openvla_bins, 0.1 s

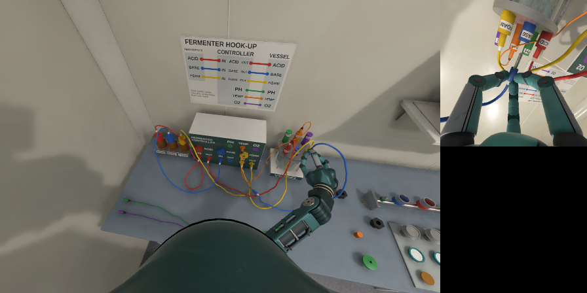R 358 27 666, -1 -76 65, -99 -10 -13, 8, tips 0 -18 153, 8 5 150, -8 5 150. Base. Camera 815, 0 -61 -79

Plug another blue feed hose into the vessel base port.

126 119 135 128 128 128 0 128 129 127 128 128 128 128 128 127 128 128 128
